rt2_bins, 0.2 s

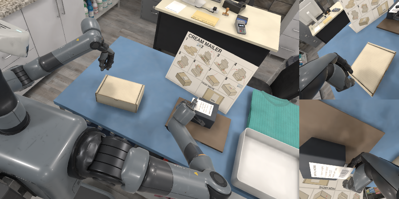R 616 -418 953, 94 -32 -10, 3 39 -92, 13, tips 17 26 124, 25 67 125, 6 44 75, -13 40 67. L 577 50 1045, -35 4 -94, -89 30 34, 14, tips 17 -32 123, 25 -62 125, 6 -63 125, -14 -63 121. Base. Camera -105 -315 1767, 62 10 -78, 31 -94 12

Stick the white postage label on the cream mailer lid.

0 128 124 128 128 128 128 235 128 132 127 128 124 128 128 128 128 128 128 128 128 128 128 128 128 128 216 128 128 128 128 128 128 128 128 128 128 128 128 128 128 128
